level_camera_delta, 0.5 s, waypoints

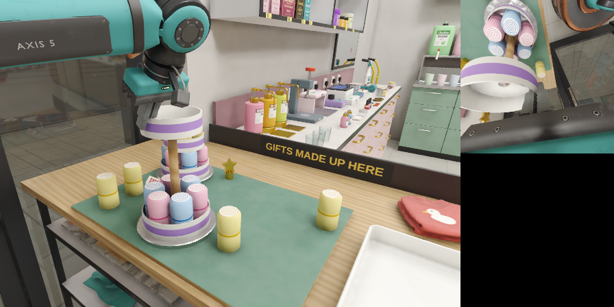R -174 152 561, -41 84 35, -64 0 -76, 3. Camera 446, 0 36 93, 100 -1 0

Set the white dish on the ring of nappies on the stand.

R499587499500500500497
